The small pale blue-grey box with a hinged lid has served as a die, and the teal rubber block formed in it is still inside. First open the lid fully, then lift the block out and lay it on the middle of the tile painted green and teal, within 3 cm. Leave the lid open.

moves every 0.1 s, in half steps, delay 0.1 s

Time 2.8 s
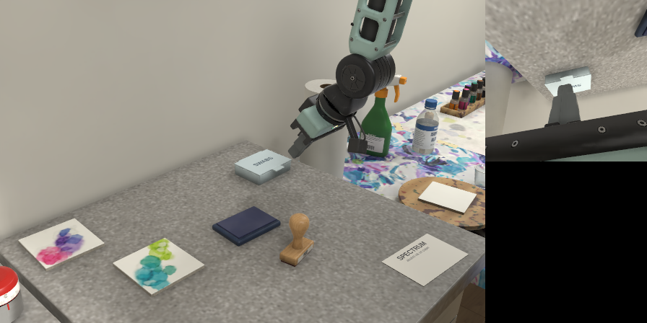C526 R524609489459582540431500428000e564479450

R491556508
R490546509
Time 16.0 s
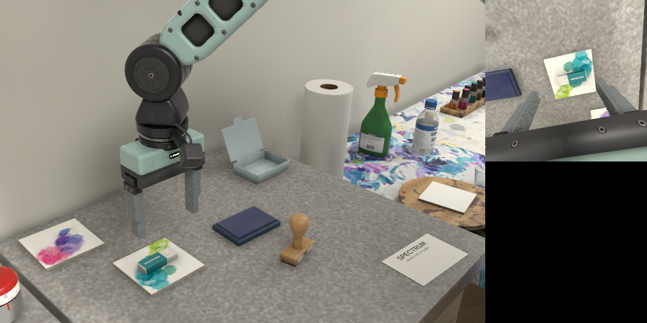C526 R474601422499600500430499429087e542489414

R509490498501500499500
hold
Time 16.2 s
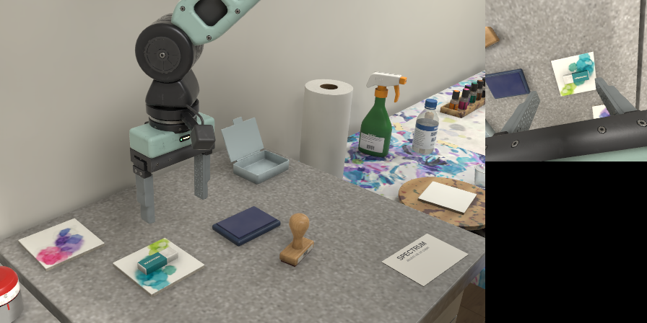C526 R475598421499600500430499429087e543488413

hold
hold
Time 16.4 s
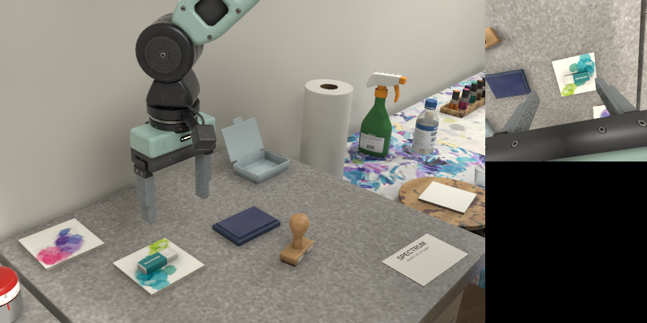C526 R476598421500600500430500429087e543488413

hold
hold
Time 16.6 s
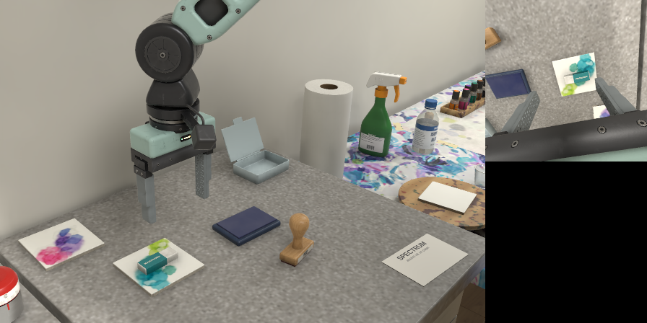C526 R476598421500600500430500429087e543488413

hold
hold
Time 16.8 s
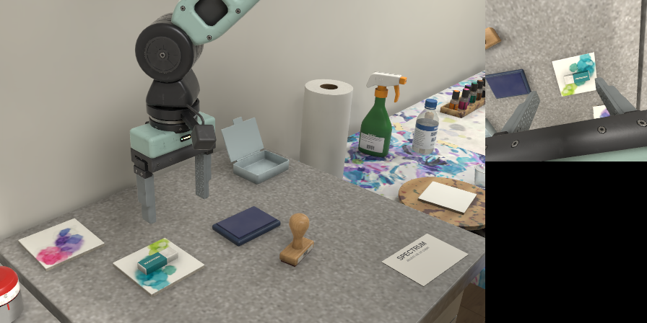C526 R476598421500600500430500429087e543488413

hold
hold
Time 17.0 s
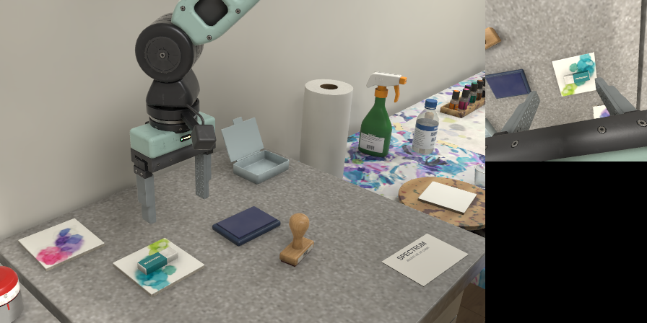C526 R476598421500600500430500429087e543488413

hold
hold
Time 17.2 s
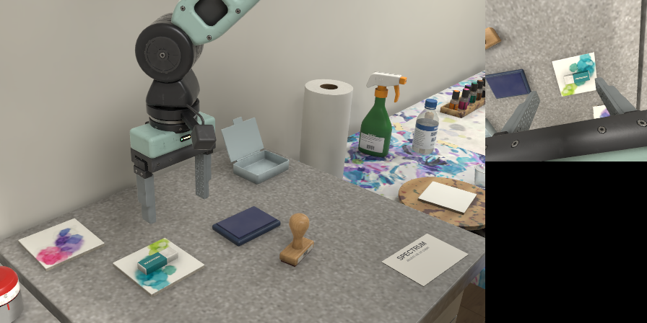C526 R476598421500600500430500429087e543488413

done
